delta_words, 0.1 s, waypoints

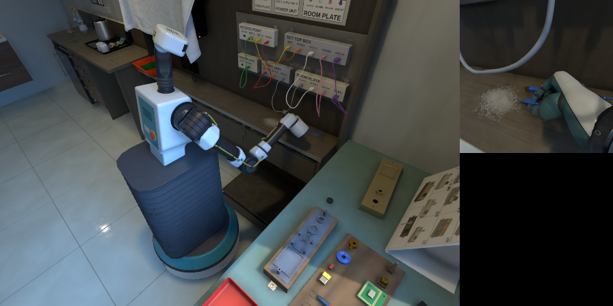R 264 888 1159, -41 74 53, 67 -14 73, 1, tips 18 33 125, 17 55 126, 6 43 72, -10 40 63, -21 40 57. Base. Camera 1643, -5 68 73, 100 7 0

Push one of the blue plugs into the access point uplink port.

R left 1 near 1 tipright 1 close 1t499512496i502488496m500500498r500500498l501501498 B500500500
